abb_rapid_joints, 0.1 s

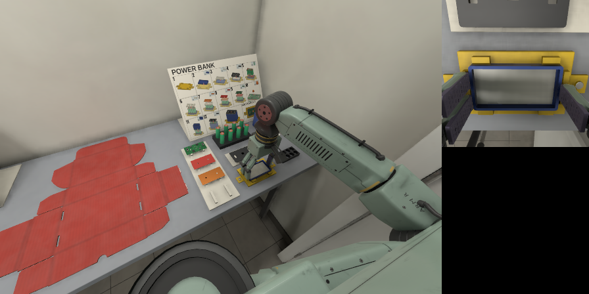R joints 108 96 -77 123 102 -98 11, 497 -283 30, 0 0 -100, 9 -100 0, 94. Torso joints 558. Base. Head -22 46. Camera 231 -31 489, 65 -26 -72, -38 -93 0
MoveAbsJ [108.3,95.8,-76.9,123.3,102.0,-97.9,11.4], vmax, fine, tool0;
g_MoveTo 93.5;
Set_torso [557.9];
Set_base [0.0,0.0,0.0];
Set_head [-22.3,45.8];

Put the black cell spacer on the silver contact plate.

MoveAbsJ [108.2,96.2,-76.0,122.0,102.6,-98.7,10.4], vmax, fine, tool0;
g_MoveTo 98.5;
Set_base [-0.1,-0.1,0.0];
Set_head [-22.2,45.8];
